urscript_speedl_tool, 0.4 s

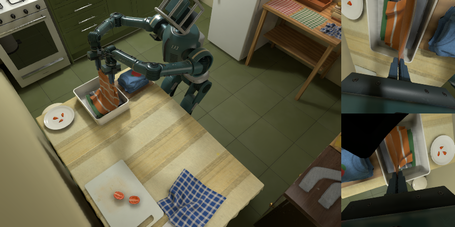R -471 1193 1210, -3 94 -34, -77 -24 -59, 3. L -368 1191 1090, -10 96 -27, 76 25 60, 5. Base. Camera 2180, 1 82 58, 100 -1 0

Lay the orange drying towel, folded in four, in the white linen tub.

speedl(in_tool([-0.022, -0.051, 0.087, 0.12, -0.01, -0.01]), a=5) # right
rq_move(246) # right
speedl(in_tool([0.013, 0.055, 0.089, -0.14, 0.00, 0.01]), a=5) # left
rq_move(244) # left
set_base([0.000, 0.000, 0.000])
